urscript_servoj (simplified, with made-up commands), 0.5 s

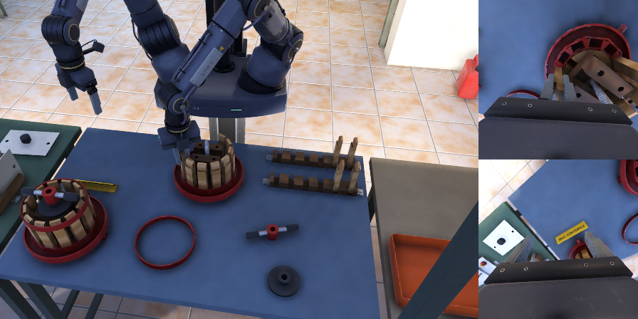R joints -12 4 -35 113 -19 58 21, 343 -372 248, 0 0 -100, 56 83 0, 100. L joints -38 58 0 89 -22 47 79, 424 -88 112, 0 0 -100, -41 91 0, 15. Torso joints 570. Base. Camera 1242 119 931, -71 -3 -70, -5 100 0
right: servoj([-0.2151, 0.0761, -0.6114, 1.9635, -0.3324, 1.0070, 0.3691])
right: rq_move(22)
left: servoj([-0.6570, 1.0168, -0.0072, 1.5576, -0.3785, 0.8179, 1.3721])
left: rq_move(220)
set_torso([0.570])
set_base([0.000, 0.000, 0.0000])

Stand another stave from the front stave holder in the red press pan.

left: servoj([-0.6602, 1.0037, -0.0050, 1.5541, -0.3747, 0.8359, 1.3693])
left: rq_move(184)
